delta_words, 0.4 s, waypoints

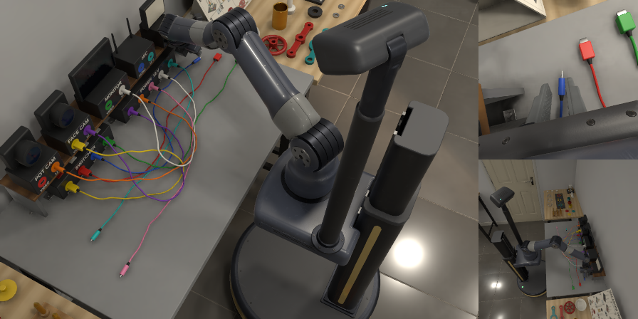R -158 1265 1320, 23 87 44, 88 0 -47, 23. Base. Camera 1320, 0 83 56, 100 0 0

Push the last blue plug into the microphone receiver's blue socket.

R down 9 near 1 ccw 1 open 3
